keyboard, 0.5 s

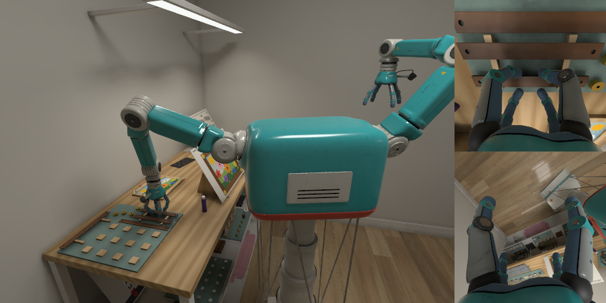R 660 189 1045, 0 100 0, -100 0 1, 126, tips 0 -73 123, 72 0 123, 0 72 123, -72 0 123. L -341 623 934, 0 100 -1, -88 -1 -47, 39, tips 0 26 123, 27 0 123, 0 -26 123, -26 0 123. Base. Camera 654, -1 35 94, 100 4 0

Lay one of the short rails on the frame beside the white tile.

L> f1 x13 thumb 0 -6 0 index -5 0 0 middle 0 6 -1 ring 5 0 -1
